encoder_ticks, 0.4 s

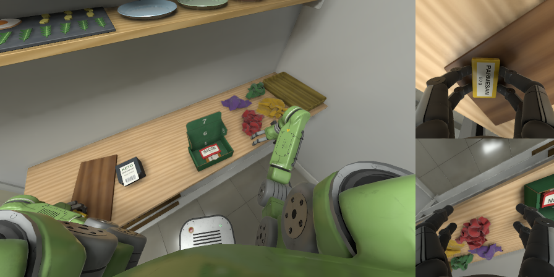R joints 30 -11 55 73 140 137 13, 487 -377 1017, 24 8 -97, 0 100 9, 110, tips 18 -63 147, 18 63 147, -18 63 147, -18 -63 147. L joints 68 3 39 55 140 119 -133, 252 618 888, 0 0 -100, 91 -42 0, 42, tips 18 30 146, 18 -28 146, -18 -28 146, -18 29 146. Torso joints 826. Base. Camera 103 -9 1661, 56 -7 -83, -13 -99 0
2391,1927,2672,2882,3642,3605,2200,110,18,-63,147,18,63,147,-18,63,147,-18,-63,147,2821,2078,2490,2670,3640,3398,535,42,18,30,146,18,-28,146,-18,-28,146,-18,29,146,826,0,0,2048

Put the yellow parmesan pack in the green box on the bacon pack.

2392,1926,2673,2882,3642,3606,2200,109,18,-63,147,18,62,147,-18,63,147,-18,-62,147,2820,2049,2564,2690,3585,3488,482,27,18,21,144,18,-17,143,-18,-16,143,-18,16,143,826,0,0,2048
